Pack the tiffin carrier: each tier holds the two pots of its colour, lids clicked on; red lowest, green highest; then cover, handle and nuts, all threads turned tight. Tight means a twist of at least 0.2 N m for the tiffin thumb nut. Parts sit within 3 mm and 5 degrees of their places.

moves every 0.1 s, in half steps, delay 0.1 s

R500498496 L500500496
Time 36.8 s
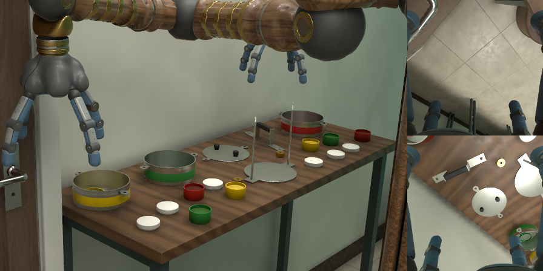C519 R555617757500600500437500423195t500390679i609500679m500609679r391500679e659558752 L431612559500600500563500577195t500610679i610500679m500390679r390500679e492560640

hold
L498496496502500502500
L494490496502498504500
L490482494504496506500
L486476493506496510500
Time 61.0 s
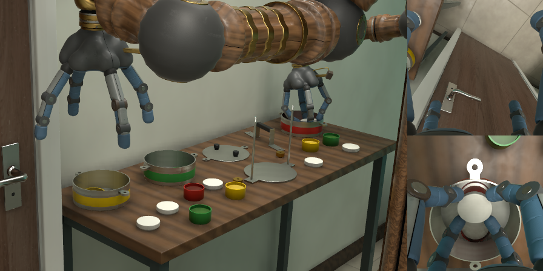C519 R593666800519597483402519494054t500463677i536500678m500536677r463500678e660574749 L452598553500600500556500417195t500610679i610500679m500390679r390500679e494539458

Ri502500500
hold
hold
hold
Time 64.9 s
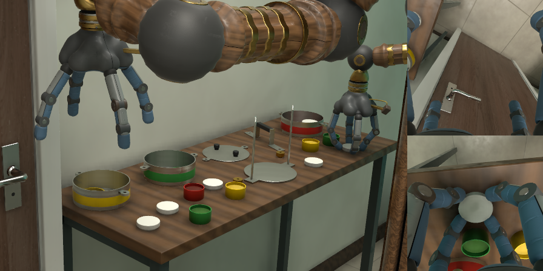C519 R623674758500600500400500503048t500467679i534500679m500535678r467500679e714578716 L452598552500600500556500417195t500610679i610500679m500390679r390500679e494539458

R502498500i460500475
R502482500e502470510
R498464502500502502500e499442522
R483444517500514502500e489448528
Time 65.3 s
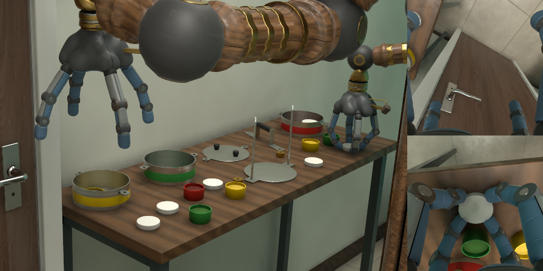C519 R623673758500600500400500503046t500469678i533500678m500534678r467500678e714575717 L452598553500600500556500417195t500610679i610500679m500390679r390500679e494539458

R467430533500526500500
R454434548500530500500
R446452554500530500500
R458478544500520500500
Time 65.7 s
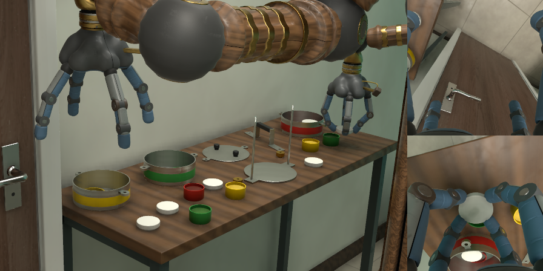C519 R616660765500600500402500519046t500469678i533500678m500534678r467500678e709567724 L452598552500600500556500417195t500610679i610500679m500390679r390500679e494539458

R475498527500508500500
R490504512
hold
hold
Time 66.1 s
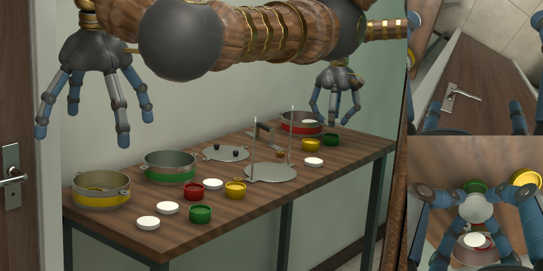C519 R609658772500600499404500529046t500469678i533500678m500534678r467500678e703568730 L452598553500600500556500417195t500610679i610500679m500390679r390500679e494539458

hold
R500514498e496504502
R502530500e494510502
R502538500
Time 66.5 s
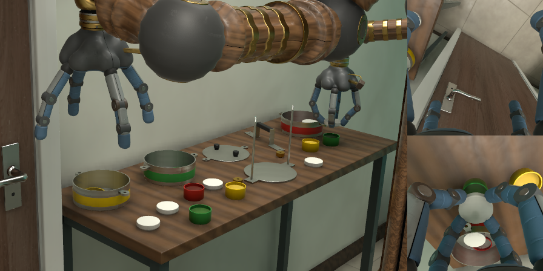C519 R609659772500600500404500529046t500469678i533500678m500534678r467500678e702568730 L452598552500600500556500417195t500610679i610500679m500390679r390500679e494539458

R502538498
R502528498
R502518498
R502514498
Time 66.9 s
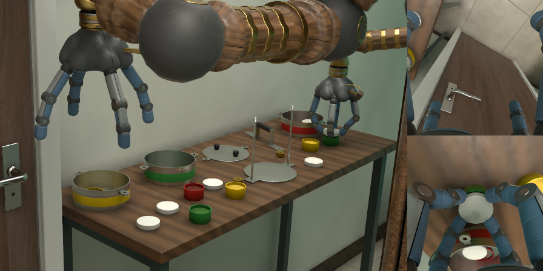C519 R609667772500600500404500529046t500469678i533500678m500534678r467500678e701573729 L452598553500600500556500417195t500610679i610500679m500390679r390500679e494539458

R502514498
R502518498t500527485i461499476m501460476r540501476
R502524498
hold
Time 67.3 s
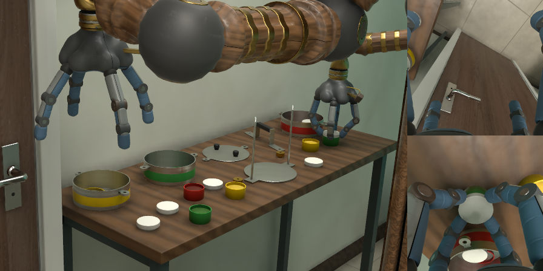C519 R609668772500600500404500529046t500469678i533501678m499534678r467500678e701574729 L452598552500600500556500417195t500610679i610500679m500390679r390500679e494539458

hold
hold
R502506500
R500488498
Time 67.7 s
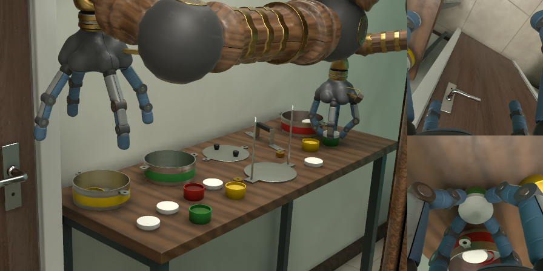C519 R609669772500600500404500529046t500469678i533500677m500534678r467500678e701574729 L452599552500600500556500417195t500610679i610500679m500390679r390500679e494539458

R494464494e500478506
R481442485e496466512
R453436464502500500500e477468525
R422438447504498498500
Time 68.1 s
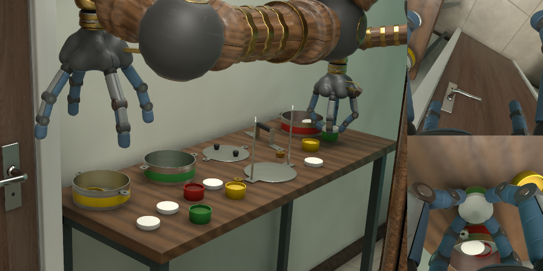C519 R607662771500600500404500529046t500469678i533500678m500534678r467500678e701570730 L452598553500600500556500417195t500610679i610500679m500390679r390500679e494539458

R403450436504494494500
R395464432504494494500
R393474430504494494500e398492556
R393478430504494494500e386492555
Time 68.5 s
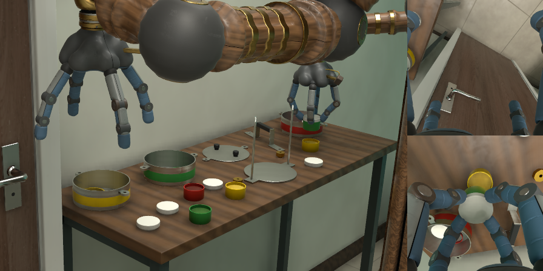C519 R587651757503600503403502526046t500469678i533500678m500534678r467500678e687567740 L452598552500600500556500417195t500610679i610500679m500390679r390500679e494539458

R393482428504492496500e376500547
R393486428504492494500e365506539
R393488428504492494500e357504532
R391492428504492494500e351504522
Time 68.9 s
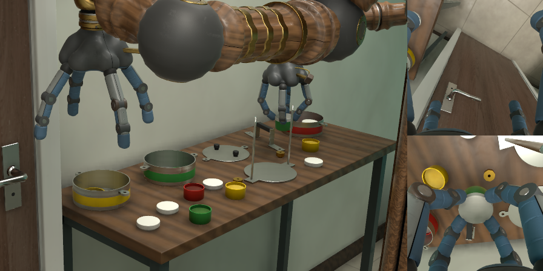C519 R560647740509599508402507520046t500469678i533500678m500534678r467500678e652566753 L452598553500600500556500417195t500610679i610500679m500390679r390500679e494539458

R391494428506492494500e350504512
R393496428506492494500e348502500
R393498428504492496500e349502488
R393500430504492496500e355502478
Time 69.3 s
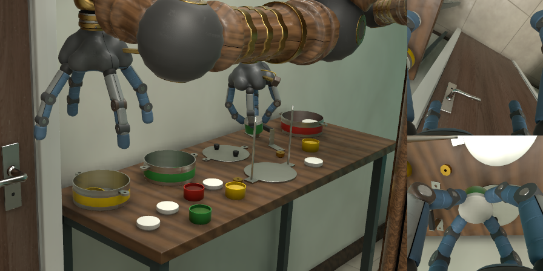C519 R538646726514598512402512515046t500469678i533500678m500534678r467500678e626566754 L452598553500600500556500417195t500610679i610500679m500390679r390500679e494539458

R393500430504494496500e355502466
R393502430504494496500e360506456
R393504430502494496500e368506447
R397506430502496496500e371506437
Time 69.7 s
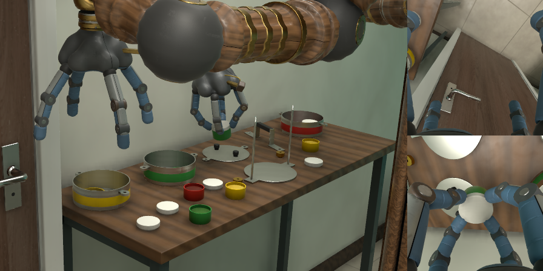C519 R513646710518597515402516511046t500469678i533500678m500534678r467500678e594567746 L452598552500600500556500417195t500610679i610500679m500390679r390500679e494539458

R403508436502496500500e389506436
R414510443e410510440
R438512460e434506453
R465512475e461506470
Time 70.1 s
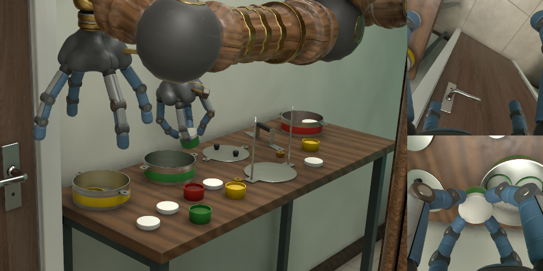C519 R491648696520596517402519509046t500469678i533500678m500534678r467500678e569568733 L452598552500600500556500417195t500610679i610500679m500390679r390500679e494539458

R486506493t500527484i461500476m500461476r540500475
R500500500500500502500
hold
hold
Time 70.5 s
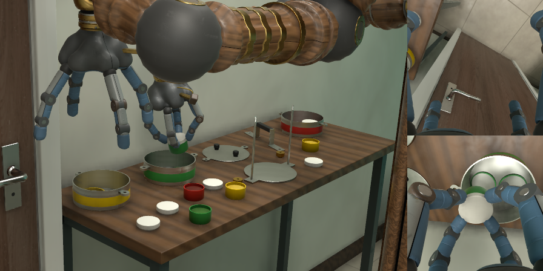C519 R486650692520597517402518509046t500469678i533501678m499534678r467500678e564568729 L452598552500600500556500417195t500610679i610500679m500390679r390500679e494539458

R502498502
hold
R502498502
R504498504
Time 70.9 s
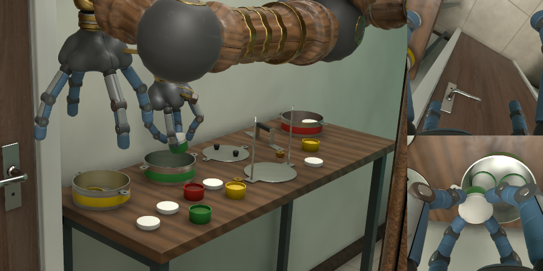C519 R486650692519597517402518508046t500469678i533501678m499534678r467500678e564568729 L452598552500600500556500417195t500610679i610500679m500390679r390500679e494539458

hold
hold
R502498500
hold
R504506498
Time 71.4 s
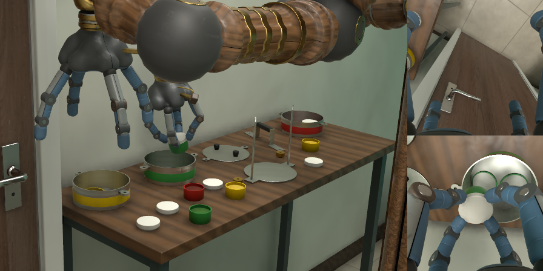C519 R486650693519597517402518508046t500469678i533501678m499534678r467500678e564568729 L452598552500600500556500417195t500610679i610500679m500390679r390500679e494539458

R506520498
R504538498
R504552500
R504552500500500500500
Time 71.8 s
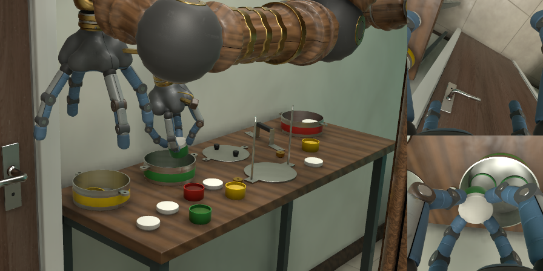C519 R486655692519597517402518509046t500469678i533501678m499534678r467500678e564571728 L452598552500600500556500417195t500610679i610500679m500390679r390500679e494539458

R502540500e494520488
R502526498e492510490
R500514498e494506492
R502508498t500514493i479499490m501478490r522500490
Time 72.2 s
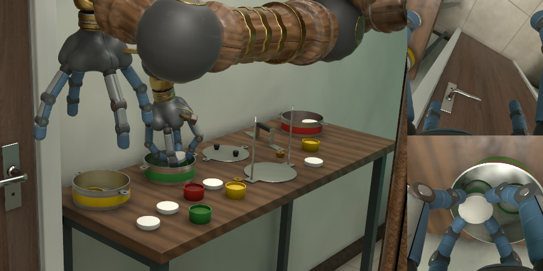C519 R486665692520597517402519509046t500469678i533501678m499534678r467500678e564576726 L452598552500600500556500417195t500610679i610500679m500390679r390500679e494539458

Rt500501500i499500500m500499500r501500500
Rt500499500i501500500m500501500r499500500
Rt500499500i501500500m500501500r499500500
Rt500499499i501500499m500501499r499500499
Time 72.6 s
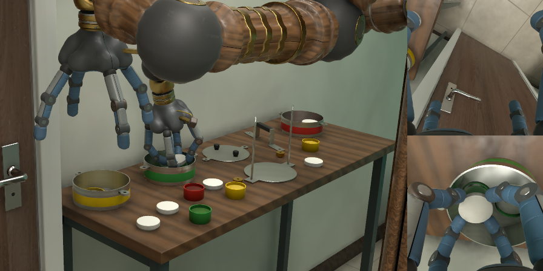C519 R486666692520597517402518508050t500467678i535501678m499536679r465500679e564577726 L452598552500600500556500417195t500610679i610500679m500390679r390500679e494539458

Rt500498499i502500499m500502499r498500499
Rt500497499i502500499m500503499r497500499
Rt500498500i502500500m500502500r497500500
Ri501500500m500499500
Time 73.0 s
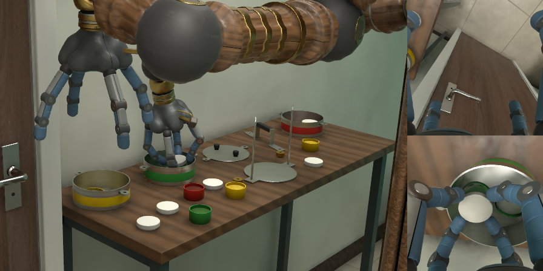C519 R486666692519597517402518508054t500464678i537501677m499538678r464500678e564577726 L452598552500600500556500417195t500610679i610500679m500390679r390500679e494539458

hold
Rr497500501
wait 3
R502494502
R502486502t500496500i503500500m500503500r494500501
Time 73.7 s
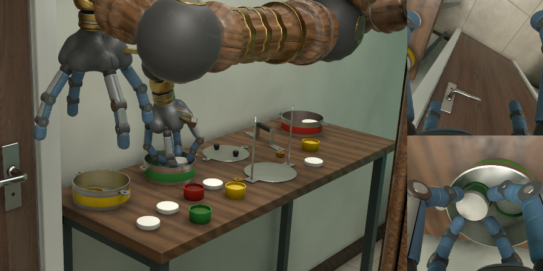C519 R486666692520597517402518508054t500463678i538501678m499537678r463500678e564577726 L452598552500600500556500417195t500610679i610500679m500390679r390500679e494539458

R502478500t500493501i506500501m500506501r491500501
R504470500t500493501i506500501m501506501r494500501
R510452508m501505501
R521436517e515466521
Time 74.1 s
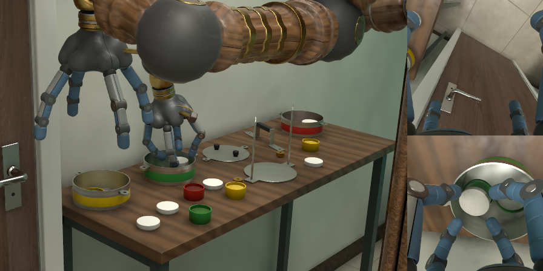C519 R486662692520597517402518509065t500457678i542501678m499542678r455500679e564575727 L452598552500600500556500417195t500610679i610500679m500390679r390500679e494539458

R543428534498502500500e536458539
R564424551498504502500i501499500
R578422559498506504500
R586424557496508504500
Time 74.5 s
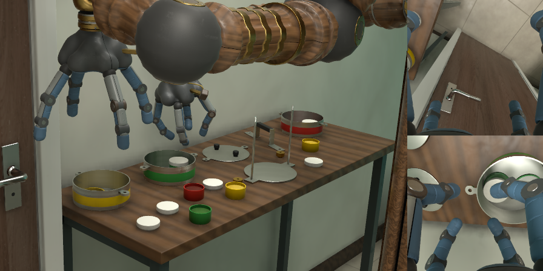C519 R496644701518597516402516510069t500456679i544500678m500544679r455500679e579565740 L452598552500600500556500417195t500610679i610500679m500390679r390500679e494539458

R590428552496510504500e594468550
R594430548496510504500e600464546
R598432546496510504500
R602438544496512504500
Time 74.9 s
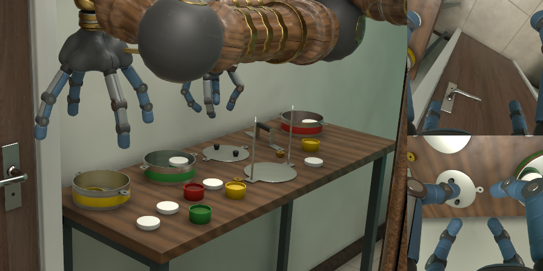C519 R516628712514598513402512517069t500456679i544500678m500544679r455500679e603558751 L452598552500600500556500417195t500610679i610500679m500390679r390500679e494540458

R608444538496512506500
R612450536496512506500e629474521
R617460529494512504500e633444513
R621470525494510504500e640452502
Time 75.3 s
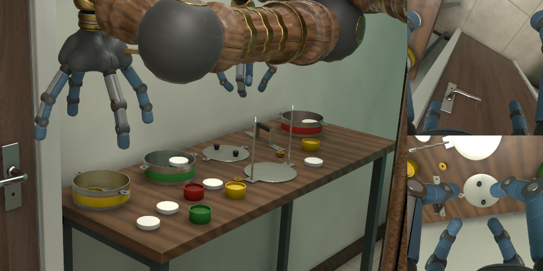C519 R539617720509599509403506525069t500456679i544500678m500544679r455500679e632551755 L452598552500600500556500417195t500610679i610500679m500390679r390500679e494539458

R625488517494510504500e644492490
R625508511494512504500e643518478
R616536505494512504500e635538469
R606562500494510504500e629552461
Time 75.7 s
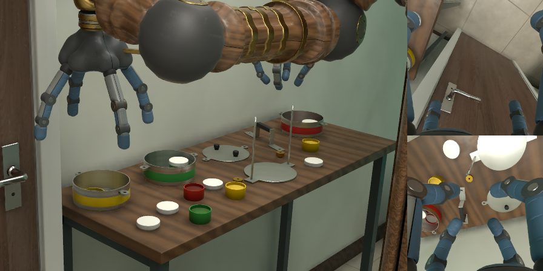C519 R563615723505600506405503532069t500456679i544500678m500544679r455500679e657551753 L452598552500600500556500417195t500610679i610500679m500390679r390500679e494539458

R588582496494510504500e608560456
R568596493496508504500e586564455
R550610492496508504500e562570455
R534614493498506502500e543568464
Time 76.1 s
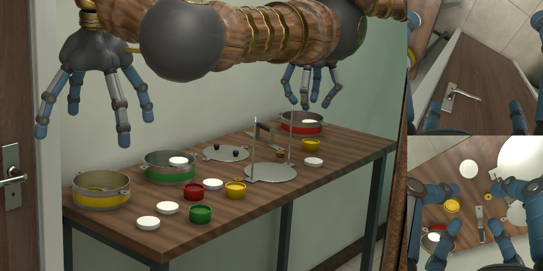C519 R582633723501600502408501538069t500456679i544500678m500544679r455500679e683564743 L452598552500600500556500417195t500610679i610500679m500390679r390500679e494539458

R522606495500504502500e523560471
R512592496e511548480
R508568498500500500500
R504546498
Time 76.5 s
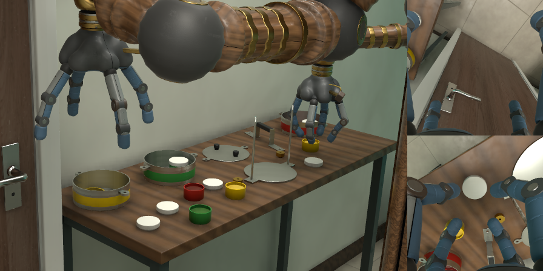C519 R587657722500600500409500541069t500456679i544500678m500544679r455500679e690577736 L452598553500600500556500417195t500610679i610500679m500390679r390500679e494539458

R502522498
hold
R502498500
hold
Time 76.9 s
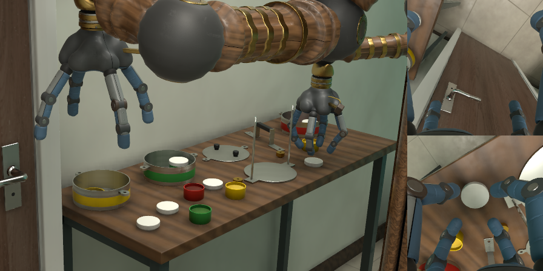C519 R587663722500600500409500541069t500456679i544500678m500544679r455500679e690581735 L452598553500600500556500417195t500610679i610500679m500390679r390500679e494539458

R502502500
R502512500
R502526500
R502538500
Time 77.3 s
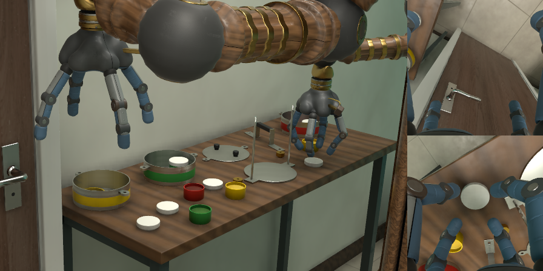C519 R587665722500600500409500541069t500456679i544500678m500544679r455500679e690581735 L452598552500600500556500417195t500610679i610500679m500390679r390500679e494539458

R502544500t500503500i498500500m500498500r504500499
R502536500t500508500i493500500m500492500r509500499
R504522500t500512500i489500500m500488500r512500500
Rt500512500i489500500m500488500r511500500
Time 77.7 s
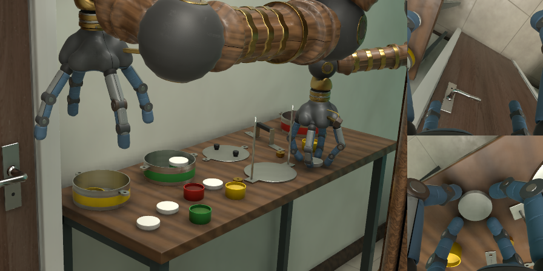C519 R587674722500600500409500541060t500461679i541500679m500540679r460500678e689586733 L452598553500600500556500417195t500610679i610500679m500390679r390500679e494539458

R502502498t500507500i489500500m500489500r511500500
Rt500505497i494500497m500492496r506500497
Rt500516491i478500488m500476487r522500488
Rt500526484i465500477m501463476r535501477
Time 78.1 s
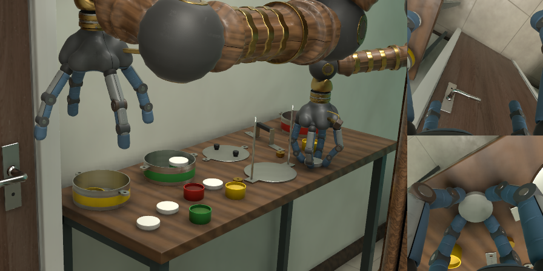C519 R588674722500600500409500541049t500466679i535500679m500535679r466499679e690586733 L452598552500600500556500417195t500610679i610500679m500390679r390500679e494539458

Rt500528484i461500476m501460475r538501476
Ri462500477
hold
hold
R500498498
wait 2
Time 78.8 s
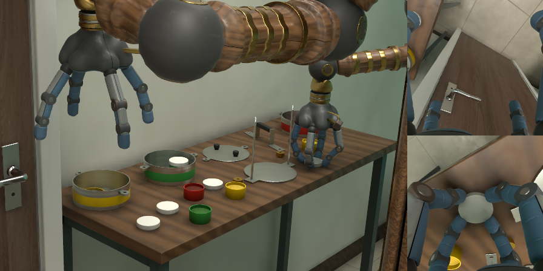C519 R587674722500600500409500541046t500468678i533500678m500534678r468500678e689587733 L452598552500600500556500417195t500610679i610500679m500390679r390500679e494539458

hold
R502484502
R504468508
R505458534500492500500
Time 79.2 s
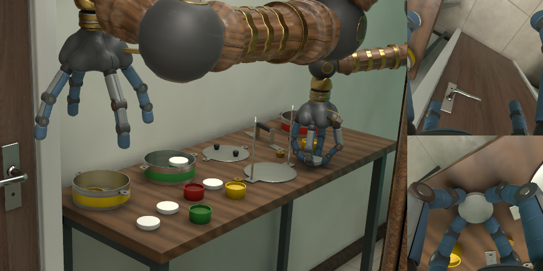C519 R587672722500600500409500541046t500468678i533500678m500534678r468500678e689586733 L452598553500600500556500417195t500610679i610500679m500390679r390500679e494539458

R508452562500484500500
R509450586500478500500
R510452600500472500500
R508460598500474500500e503448514
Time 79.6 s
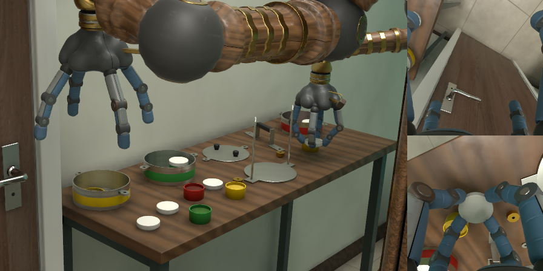C519 R589662737500600500404500528046t500468678i533500678m500534678r468500678e691576736 L452598552500600500556500417195t500610679i610500679m500390679r390500679e494539458

R507472588500480502500e494458512
R507488564
R505500536502498500500
R505504516
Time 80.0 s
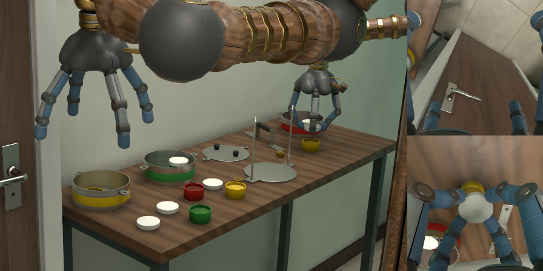C519 R590657755500600499401500516046t500468678i533500678m500534678r468500678e691567738 L452598553500600500556500417195t500610679i610500679m500390679r390500679e494539458

hold
hold
hold
R500514498
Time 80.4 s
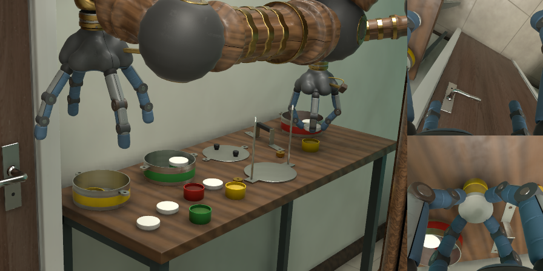C519 R590658756500600500401500516046t500468678i533500678m500534678r468500678e691567738 L452598553500600500556500417195t500610679i610500679m500390679r390500679e494539458

R500530500
R502538500
R502536498
R502526500
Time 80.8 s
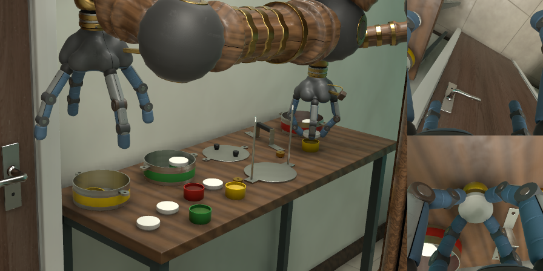C519 R590664756500600500401500516046t500468678i533500678m500534678r468500678e690571738 L452598553500600500556500417195t500610679i610500679m500390679r390500679e494539458

R502518498
R500516498
R500514498m502460475
R502516500
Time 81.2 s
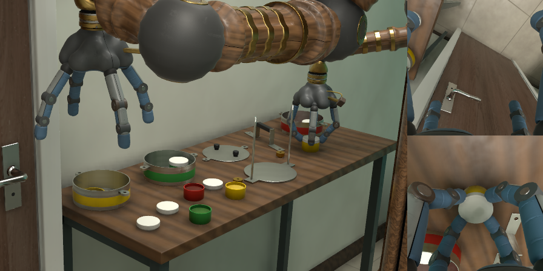C519 R590668756500600500401500516046t500468678i533500677m500534678r468500677e690574737 L452598552500600500556500417195t500610679i610500679m500390679r390500679e494539458

R502522500
Rm500461476
R502520498
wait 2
R502504498
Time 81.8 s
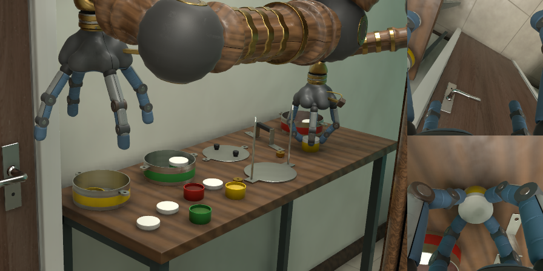C519 R590669756500600501401500516046t500468678i533500677m500534677r468500677e690574737 L452598552500600500556500417195t500610679i610500679m500390679r390500679e494540458

R500488498e498488504
R488470494e490480510
R469452485
R439452470500498500500
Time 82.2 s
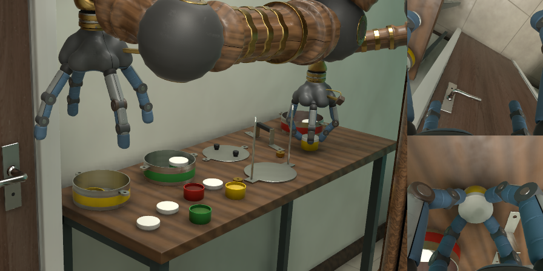C519 R589666756500600500401500516046t500468678i533500677m500534678r468499677e689572738 L452598553500600500556500417195t500610679i610500679m500390679r390500679e494539458

R410458458498498498500
R394466448496496496500e394494548
R390472444e384498543
R390476442498496498500e381502535
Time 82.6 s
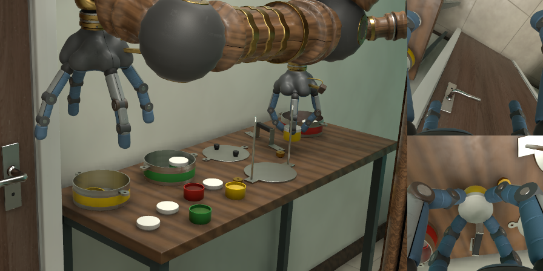C519 R570657747502600499401502515046t500468678i533500677m500534678r468499677e672570746 L452598552500600500556500417195t500610679i610500679m500390679r390500679e494539458

R393478438496494496500e373506527
R395480436496494496500e371506519
R395484434496496496500e370506511
R395486432494494498500e372504503
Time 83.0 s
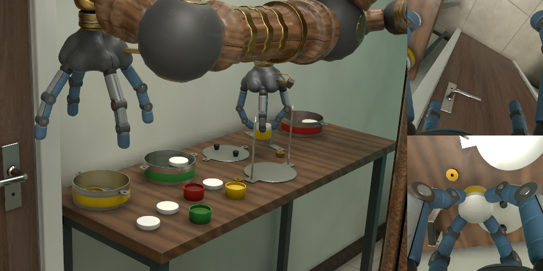C519 R546652733505600496401506511046t500468678i533500677m500534678r468499677e645571753 L452598553500600500556500417195t500610679i610500679m500390679r390500679e494539458

R397486428494494498500e374502495
R399486428496494496500e373502487
R401488426496494496500e375502479
R401490424494494498500e379504471
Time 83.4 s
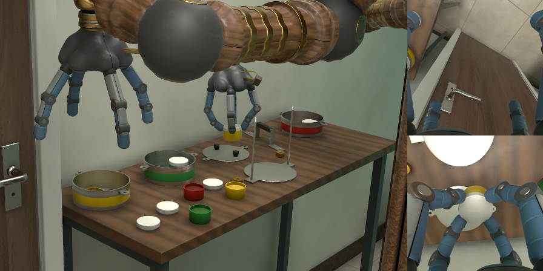C519 R519649715510599492401510506046t500468678i533500677m500534678r468499677e609571750 L452598552500600500556500417195t500610679i610500679m500390679r390500679e494539458

R403490424494494498500e380504463
R407492422494494498500e382504455
R407492420496494498500e384502447
R409492418496496498500e388500440
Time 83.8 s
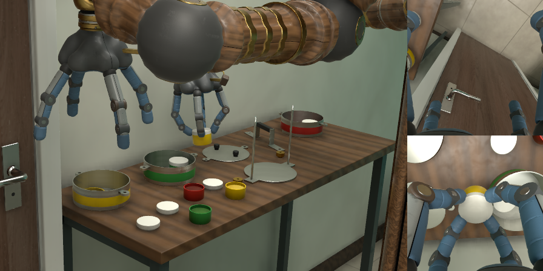C519 R500647700513599489401513501046t500468678i533500677m500534678r468499677e589571744 L452598552500600500556500417195t500610679i610500679m500390679r390500679e494539458

R409494416496496498500e391500432
R410494413496494498500e397498426
R412496413496494500500e401496420
R414496411496496500500e406498412
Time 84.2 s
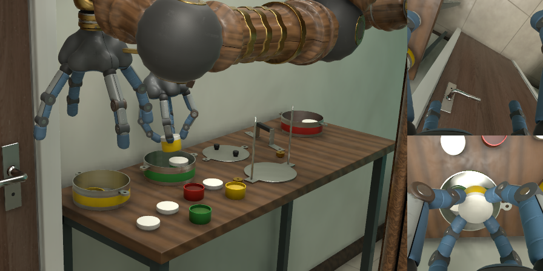C519 R476646678518597486402517496046t500468678i533500677m500534678r468499677e559570724 L452598552500600500556500417195t500610679i610500679m500390679r390500679e494539458

R418498409496496500500e410498404
R420502407496498500500e414498395
R422504407498498500500e421498387
R430506413e431498387
